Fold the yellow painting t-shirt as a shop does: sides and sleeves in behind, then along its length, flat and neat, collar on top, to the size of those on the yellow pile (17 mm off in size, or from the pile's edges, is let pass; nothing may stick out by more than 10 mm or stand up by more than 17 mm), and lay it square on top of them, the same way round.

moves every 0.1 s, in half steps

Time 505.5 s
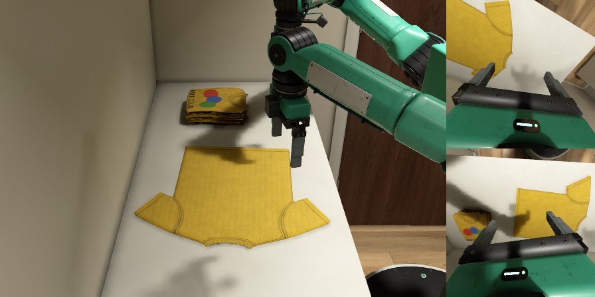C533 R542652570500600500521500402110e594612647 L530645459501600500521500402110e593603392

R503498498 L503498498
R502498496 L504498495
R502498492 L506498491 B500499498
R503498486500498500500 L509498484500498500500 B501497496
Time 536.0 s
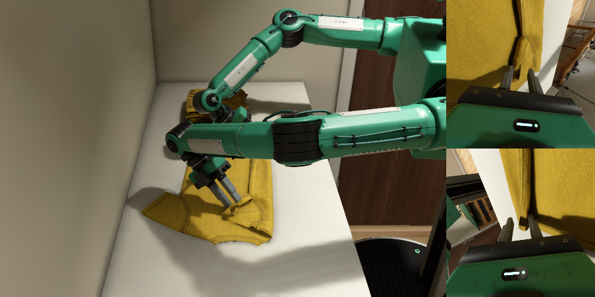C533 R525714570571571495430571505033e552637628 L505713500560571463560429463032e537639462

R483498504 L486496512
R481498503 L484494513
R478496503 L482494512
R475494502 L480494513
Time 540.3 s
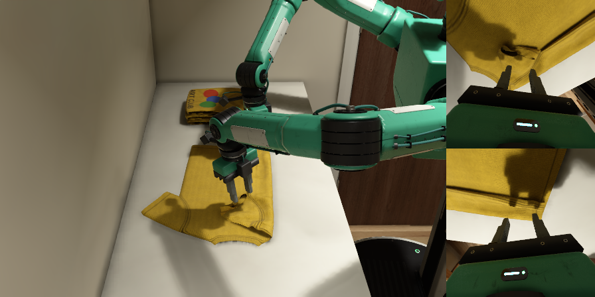C533 R525707563511599490482512598051e563601636 L511707499515599501577488562040e556618429

R512502499510522508500e500490486 L511500495497480514500
R510502501510522508500e500492486 L511500495497480514500
R510500501510520508500e499498491 L509500496498480511500e509508484
R511500498507518507500e498498489 L509500496498482508500e506520484
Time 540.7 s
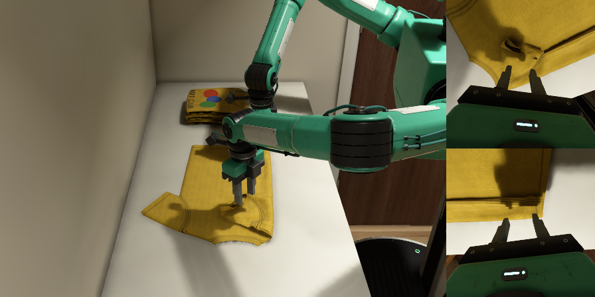C533 R527707563504600496497504600051e563599633 L513707498505600501568496574040e559618425

R509502499507516507500e498496487 L508502497498486508500e506516487
R507502500506514506500e498498489 L508502497498488508500
R506500501504508502500 L504498499499492506500
R502498503501502502500
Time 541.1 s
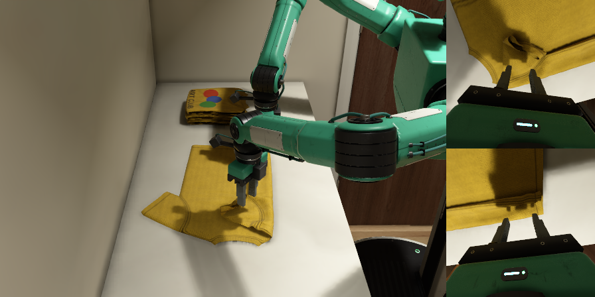C533 R529708562500600500507500600051e563598631 L514708497500600500561500579040e560619423

hold
hold
hold
hold
R505510504 L504512507
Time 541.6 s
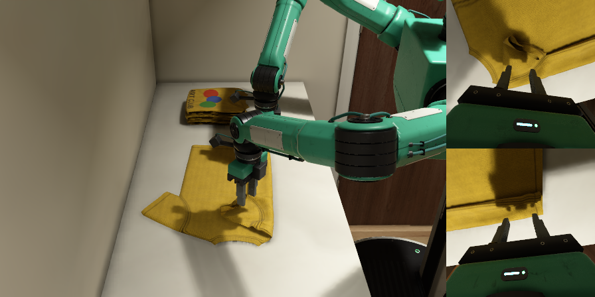C533 R528708563500600500507500600051e563598631 L514708497500600500561500579040e560619423

R507524510 L502524511
R506532508e486536512 L501532509
R502532503e482550517 L499534506
R501528502e486540507 L498528504
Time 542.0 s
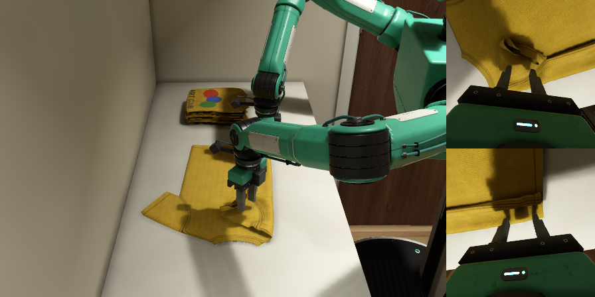C533 R529714564500600500507500600051e561604633 L513714499500600500561500579040e558622425

R500522500 L499520503
R498512501500500500500 L498512504
R497508502 L494506509
R492504503 L491502511
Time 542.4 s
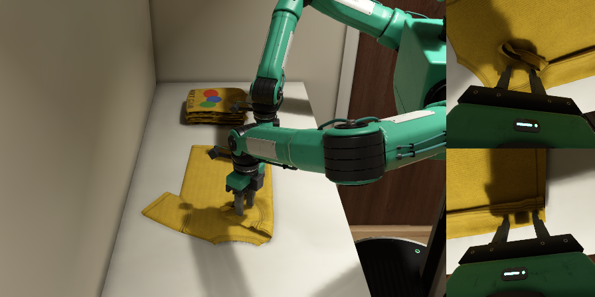C533 R528718564500600500507500600051e560607633 L512718499500600500561500579040e556624427

R489502502 L489500512
R488498501 L487498513
R489498502 L487496513
R489498502 L487496513
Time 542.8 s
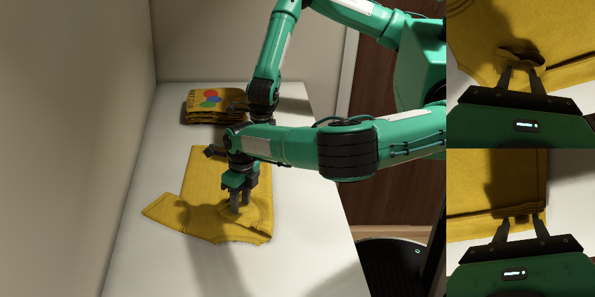C533 R525718564500600500507500600051e559608632 L509718502500600500561500579040e554624429

R488498503 L487496513
R488498503 L487498513
R489498502 L488498511
R488498501 L488498511
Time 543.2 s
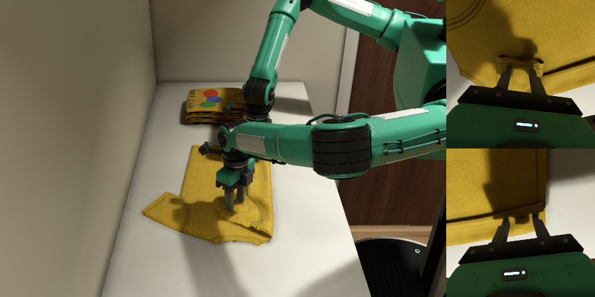C533 R522718564500600500507500600051e559609632 L506718504500600500561500579040e552624432

R488498501 L489498512
R494498502 L494498509
hold
hold
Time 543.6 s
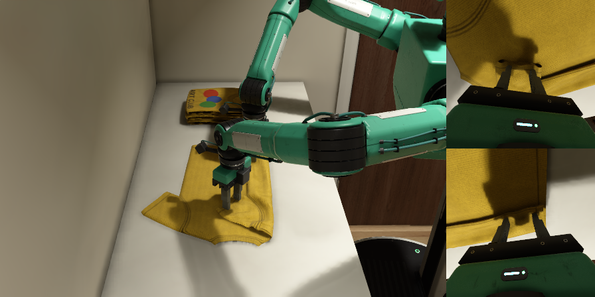C533 R521718564500600500507500600051e558610632 L504718506500600500561500579040e551625434

R501500502 L498496504500502500500
R501502502 L494496506
R502502503 L493498507502500499500
R504502502 L491498508
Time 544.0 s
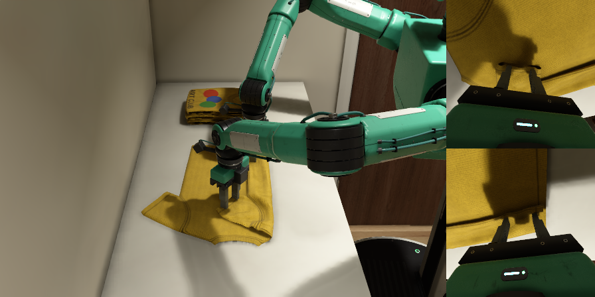C533 R521719564500600500507500600051e558610632 L503718507500600501561499579040e550625435

R506500501 L492498510500500500500
R508498502 L494498509
R510498501 L493498507
R510498501 L493498507
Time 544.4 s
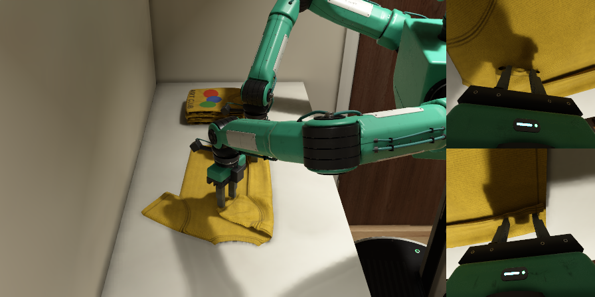C533 R522719564500600500507500600051e558610632 L500718508500600500561499579040e549625437

R510498501 L494498509
R508498502 L494498509
R508498502 L493498507
R508498502 L493498507e491498518
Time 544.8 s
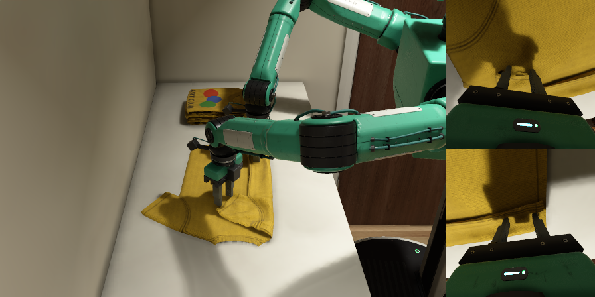C533 R523719564500600500507500600051e559609632 L499718510500600500561499579040e548626439

R507498500 L494498509
R507498500 L496496508
hold
L501498502
hold
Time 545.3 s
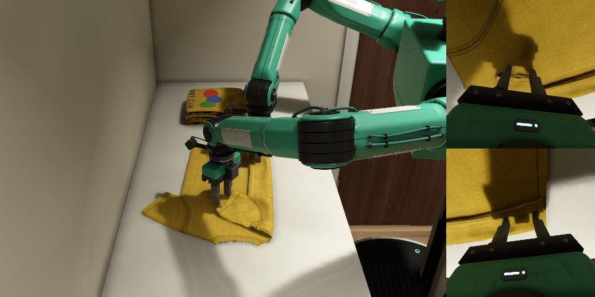C533 R524719564500600500507500600051e559609632 L498718511500600500561499579040e547625441

hold
hold
hold
L501496502
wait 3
R501492502498500501500 L498484501500504500500
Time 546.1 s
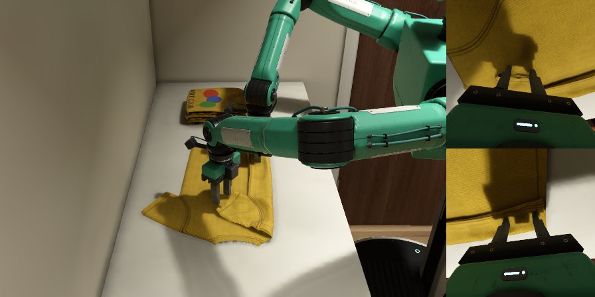C533 R524719564500600500507500600051e559609632 L497718511500600500562499579040e547625441

R501484502 L496472501500508500500
R501480502 L494470499500512500500
R498480501 L494478499500514500500
R489482502 L492482498498514501500
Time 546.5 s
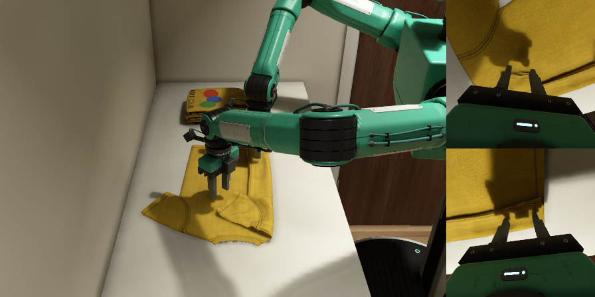C533 R523715564500600499507501600051e560607634 L495713511501600500569499573040e547623440

R485488503 L492482498498514501500
R485498503 L490484499500516500500
R487504502 L490484499500518500500
R489510502 L490486499500520500500
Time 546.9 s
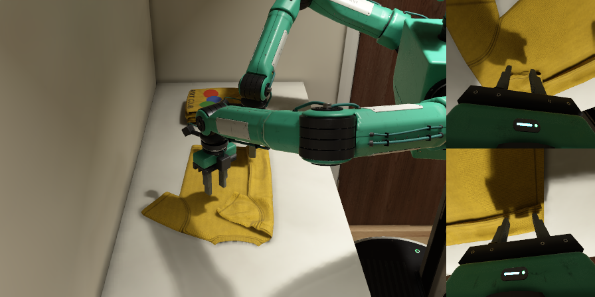C533 R520715564500600499507501600051e559608634 L493710510500600500577500564040e547623441

R492514503 L489486498500520500500
R494514502 L489488498500520500500
R496512501 L490488499500520500500
R498510501 L489488498500522500500
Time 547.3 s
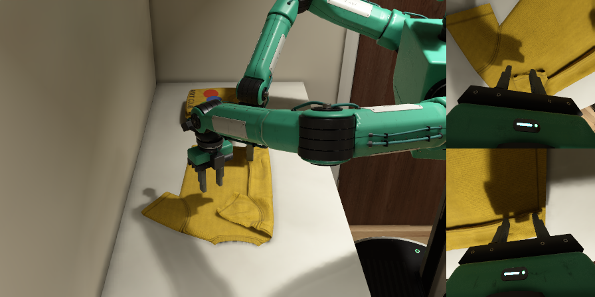C533 R518718564500600499507501600051e558611633 L490707510501600500586499551040e547623441

R501508502 L487486499498522501500
R501506502 L487488499498522501500
R501504502 L487488499500520500500
L489490498500520500500
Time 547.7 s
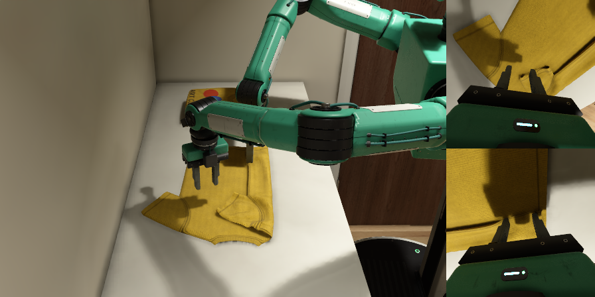C533 R518720565500600500507501600050e558612632 L487705509501600500593499536040e547623442

L489490498500520500500
L489490498500520500500
L489492498501518502500
R501492502 L490494499499516503500e495498511
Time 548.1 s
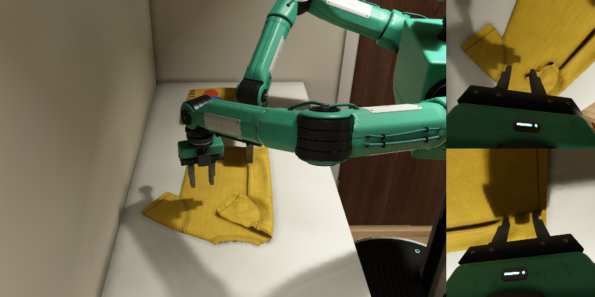C533 R518720565500600500507500600050e558612632 L484704508500600500597500522040e546624442

R503482501 L492494498498516501500
R503470501 L493492500500514500500
R504462502 L493494500500514500500
R504456502 L494496499500512500500
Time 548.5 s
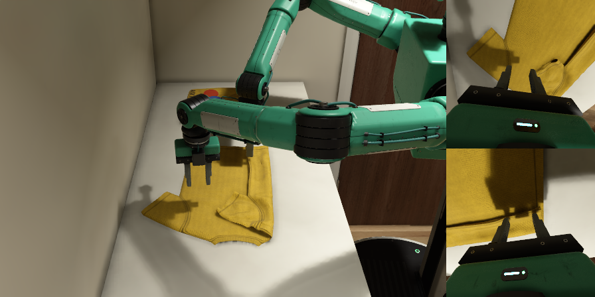C533 R518713565500600499507501600051e559609634 L482703508500600500599500511040e546624444

R503456501 L496498501500510500500
R503470501
hold
R501498502 L503498501
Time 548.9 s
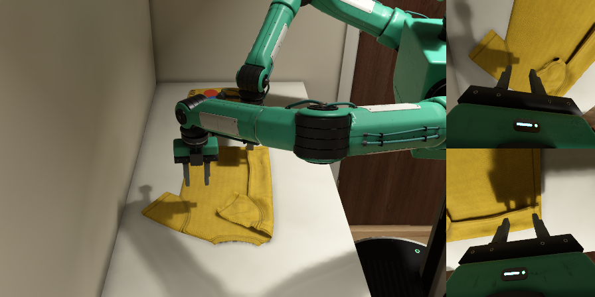C533 R518708565500600499507501600051e561606635 L481703508500600500600500508040e545624444

hold
hold
R487482506500496500492 L496498501500504500492
R471466514500494500500 L488498501500510500500
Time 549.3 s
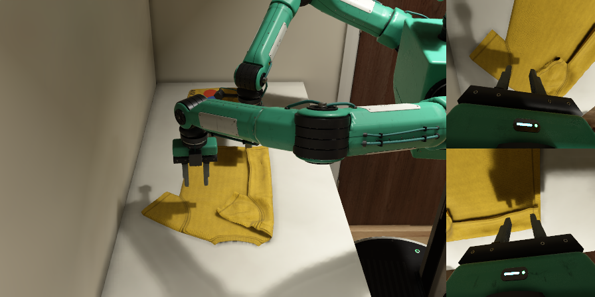C533 R516706565500600500505500600043e561606635 L480703508500600500600500506032e545624444

R460452519500494500492 L482500502500514500500
R453446520500492500500e504492502 L478502503498516501496
R445438522501490502494 L477502501498516501500
R440432526501490502500 L474500501500518500500
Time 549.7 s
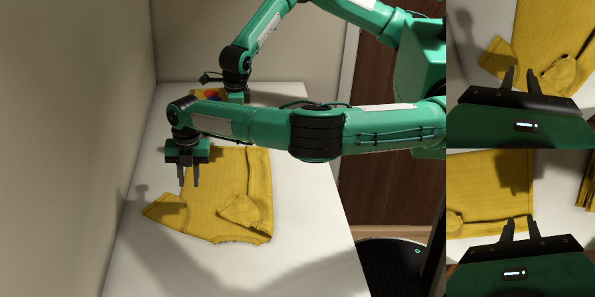C533 R506696569500600500500500600028e562603636 L476704508500600499600500496028e543626447

R438428527500490500500 L472500502500520500500
R437428528500490500500 L472502502501520502500
R436430526500490500500 L472502502501520502500
R439432524500490500500 L474500501500518500500
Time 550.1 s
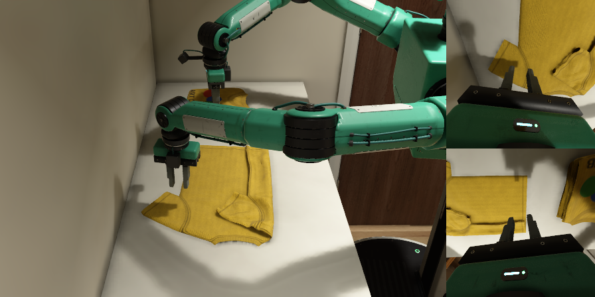C533 R490679575500600500492500600028e562603635 L468705508500600500598500479028e541629452

R443436523500490500500 L476500499498516501500
R451442523501492502500 L478502500498516501500
R459452518501494502500 L481500501500514500500
R467460515500494500500 L486498500501510502500
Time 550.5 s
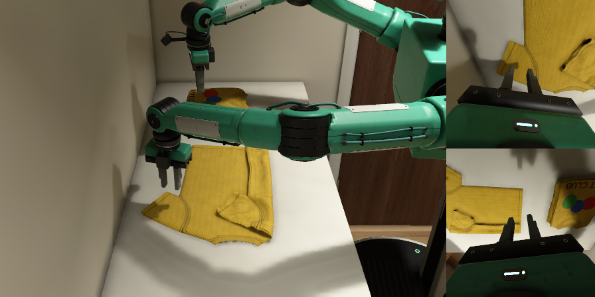C533 R480667580500600500486500599028e560604630 L463705508500600500595500468028e540631456

R482476509 L494498502501506502500
L499498503
hold
hold
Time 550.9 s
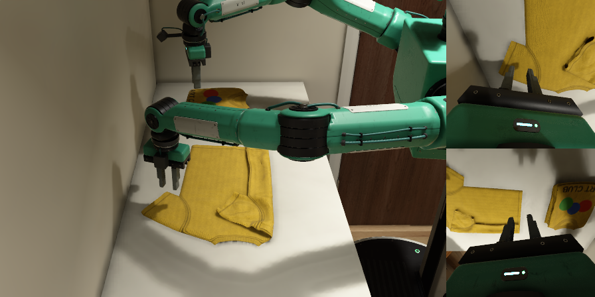C533 R478665580500600500485500599028e559604628 L462706508500600500594500467028e539631457

R501508502499494503500 L500500500498502501500
R500516500501486502500 L497500499
R500522500500482500500 L498502501500504500500
R499524498500480500500 L498502501500506500500
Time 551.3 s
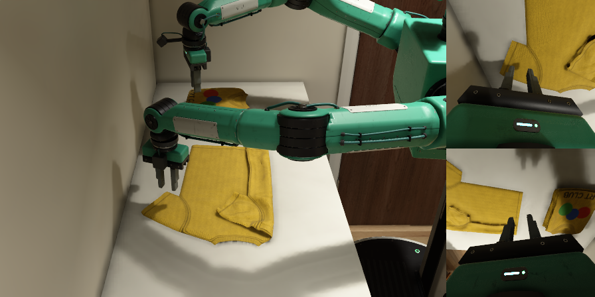C533 R477669580500600500474500597028e559606628 L462706508500600500593500464028e539632458

R499526498500476500500 L496502501500506500500
R501528497500474500500 L494502502500506500500
R499532498498474501500 L494502502500506500500
R499534498498472501500 L494502502500506500500
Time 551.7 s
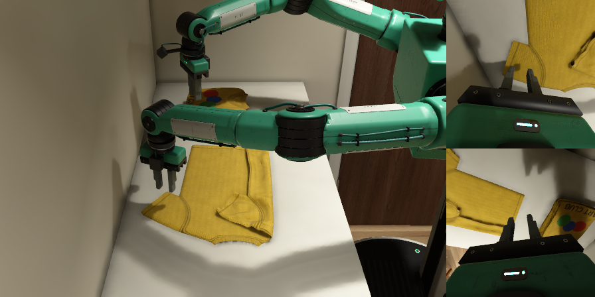C533 R477676580500600500456500590028e557610628 L460707508500600500592500460028e538633459

R499538498500470500500 L493502500500506500500
R499538498500468500500 L494504499500508500500
R499540498500466500500 L494506499498508501500
R499538498500466500500e491526487 L493506500498506501500
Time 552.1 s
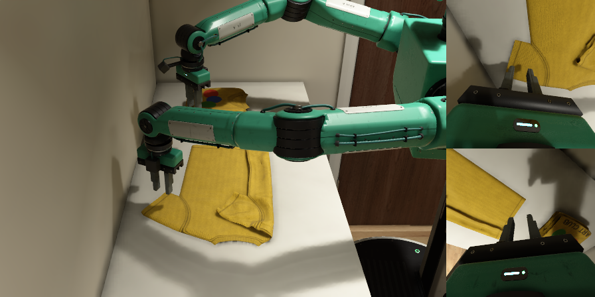C533 R476685579500600500435500576028e556616628 L458709508500600499589500455028e538634461

R498540497500466500500 L492504503500508500500
R498540497499466503500 L493504500500508500500
R498540497498466501500 L493504500500508500500
R499540498500466500500 L493504500500508500500
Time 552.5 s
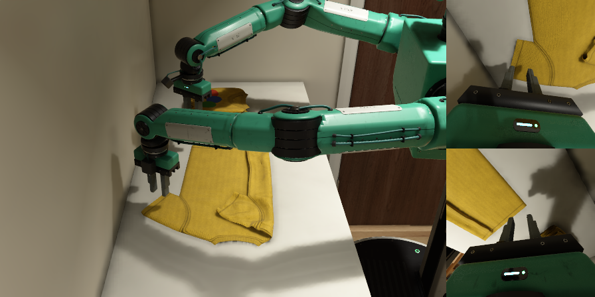C533 R475693578500600500420500560028e554621627 L456710508500600500587500450028e537636464

R499540498500466500500 L494504502500508500500
R498540497500466500500 L493504500498506501500
R496536498501468502500 L494502502498506501500
R499534498501470502500 L494502502500508500500
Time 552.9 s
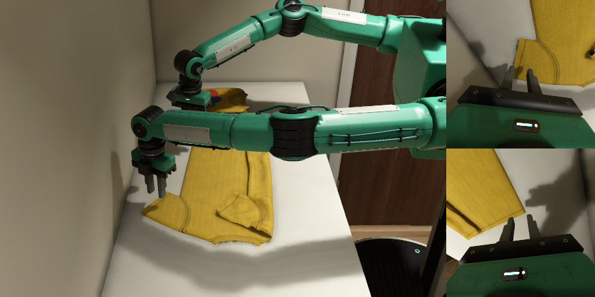C533 R474703577499600501406499535028e553627625 L453712508500600499584499445028e536638467

R500532500498474501500 L496502501500506500500
R500530500498474501500 L496502501500506500500
R499526498500476500500 L496502501500506500500
R501524497500478500500 L497502499501504502500
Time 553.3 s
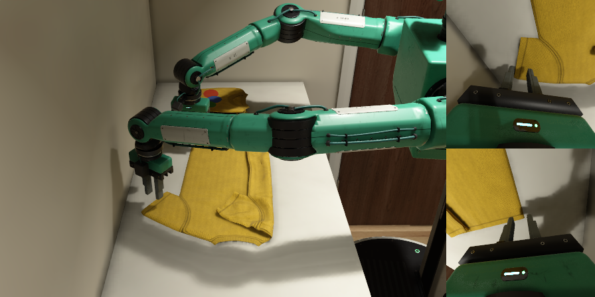C533 R473710577500600500401500516028e552632625 L452713508500600500581499441028e536640470

R501522497500482500500 L497502499499504503500
R500516500500484500500 L500500500498504501500
R503510501 L501498502
hold
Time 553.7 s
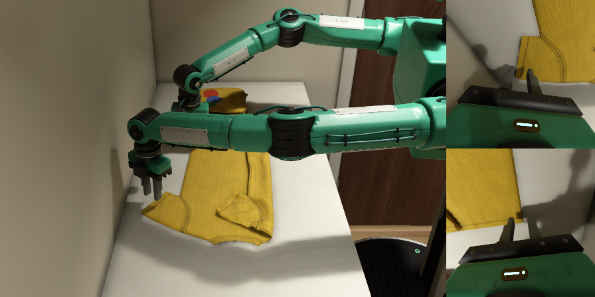C533 R473713577500600500400500507028e552635623 L451713507500600499580500440028e536640471

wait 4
R503496501
hold
hold
hold
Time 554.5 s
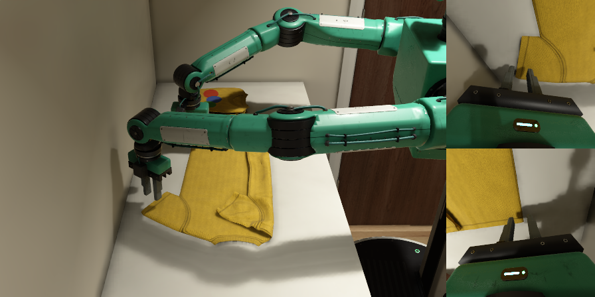C533 R473713577500600500400500507028e552635624 L451713508500600499580500440028e536640471

R504506502 L504504502
R506512501 L506512501
R507518503 L504518499502500499500
R507518503 L504518499
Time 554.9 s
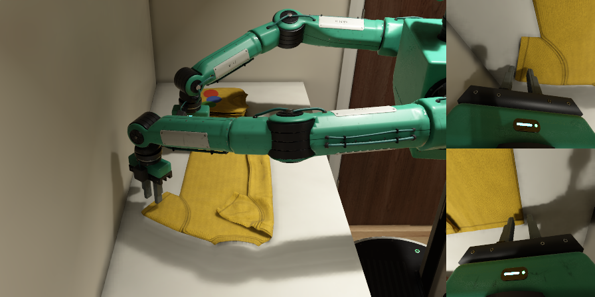C533 R473716577500600500400500507028e552636624 L451716507500600500580500440028e536642471

R507518503 L504516502
R507514503 L504512502
hold
L504500499
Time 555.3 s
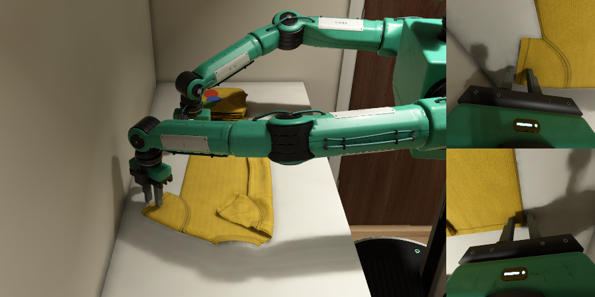C533 R474719577500600500400500507028e552638624 L451719508500600500580500440028e536644472

R503498501
hold
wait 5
R503500501
R503502501 L506500501
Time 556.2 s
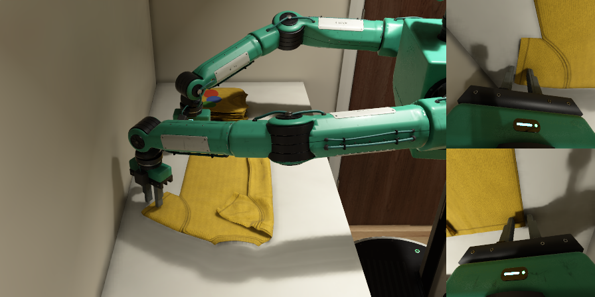C533 R474719577500600500400500507028e552638624 L451719508500600500580500440028e536644471

R503504501 L504504499
R503504501 L503504501
R503504501 L503504501
R504504502 L504504502
